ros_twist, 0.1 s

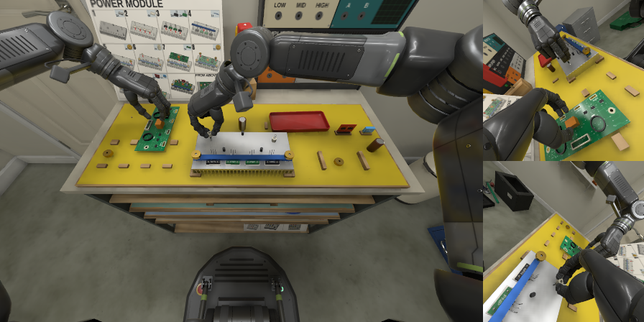R 484 89 82, 2 3 -100, 0 100 3, 4, tips 15 35 124, 23 55 125, 6 54 125, -10 42 56, -22 41 51. L 569 271 63, -4 0 -100, 1 100 0, 29, tips 15 -25 124, 23 -69 125, 6 -69 125, -10 -40 66, -22 -39 60. Base. Head 0 45. Camera 181 2 411, 54 0 -84, 0 -100 0

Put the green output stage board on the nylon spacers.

right_twist: {linear: {x: 0.001, y: 0.000, z: -0.050}, angular: {x: 0.00, y: 0.00, z: 0.00}}
right_gripper: {position: 0.000}
right_thumb: {thumb_x: 0.000, thumb_y: 0.000, thumb_z: 0.000}
right_index: {index_x: 0.000, index_y: 0.000, index_z: 0.000}
right_middle: {middle_x: 0.000, middle_y: 0.000, middle_z: 0.000}
right_ring: {ring_x: 0.000, ring_y: 0.000, ring_z: 0.000}
right_little: {little_x: 0.000, little_y: 0.000, little_z: 0.000}
left_twist: {linear: {x: 0.001, y: -0.001, z: -0.059}, angular: {x: 0.00, y: 0.00, z: 0.00}}
left_gripper: {position: 0.029}
left_thumb: {thumb_x: 0.000, thumb_y: 0.000, thumb_z: 0.000}
left_index: {index_x: 0.000, index_y: 0.000, index_z: 0.000}
left_middle: {middle_x: 0.000, middle_y: 0.000, middle_z: 0.000}
left_ring: {ring_x: 0.000, ring_y: 0.000, ring_z: 0.000}
left_little: {little_x: 0.000, little_y: 0.000, little_z: 0.000}
cmd_vel: {linear: {x: 0.000, y: 0.000}, angular: {z: 0.00}}
head: {pan: 0.00, tilt: 0.00}
